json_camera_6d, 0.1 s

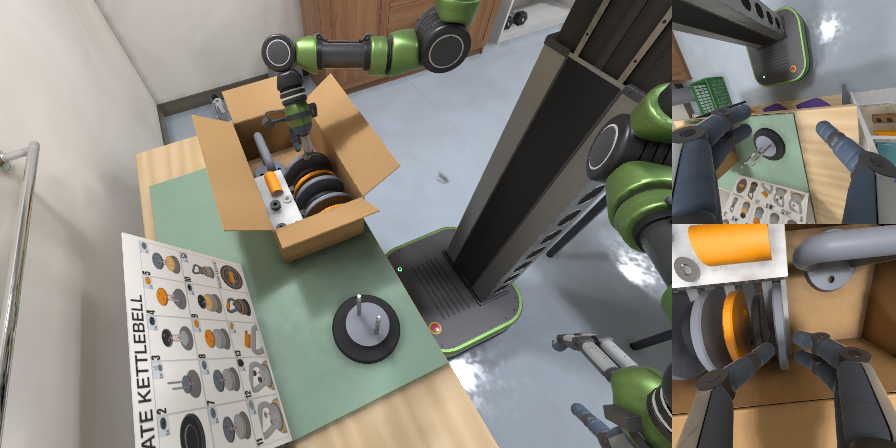R -85 -195 864, 3 52 85, -40 -78 49, 20, tips 0 -19 145, 12 18 146, -12 18 147. L 333 215 452, 2 14 99, 8 99 -15, 70, tips 0 44 145, 12 -43 147, -12 -43 147. Base. Camera 776, -5 -55 -83
{"right": {"position": [-0.085, -0.195, 0.864], "rotation": [-0.918, 0.353, -0.182, -0.396, -0.776, 0.491], "gripper": 0.020, "thumb": [0.000, -0.019, 0.145], "index": [0.012, 0.018, 0.146], "middle": [-0.012, 0.018, 0.147]}, "left": {"position": [0.333, 0.215, 0.452], "rotation": [0.997, -0.082, -0.009, 0.080, 0.986, -0.146], "gripper": 0.070, "thumb": [0.000, 0.044, 0.145], "index": [0.012, -0.043, 0.147], "middle": [-0.012, -0.043, 0.147]}, "base": [0.000, 0.000, 0.000]}

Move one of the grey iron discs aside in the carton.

{"right": {"position": [-0.084, -0.185, 0.877], "rotation": [-0.918, 0.351, -0.185, -0.397, -0.810, 0.432], "gripper": 0.020, "thumb": [0.000, -0.019, 0.146], "index": [0.012, 0.018, 0.147], "middle": [-0.012, 0.018, 0.147]}, "left": {"position": [0.334, 0.215, 0.452], "rotation": [0.997, -0.082, -0.009, 0.080, 0.986, -0.146], "gripper": 0.070, "thumb": [0.000, 0.044, 0.146], "index": [0.012, -0.043, 0.147], "middle": [-0.012, -0.043, 0.147]}, "base": [0.000, 0.000, 0.000]}
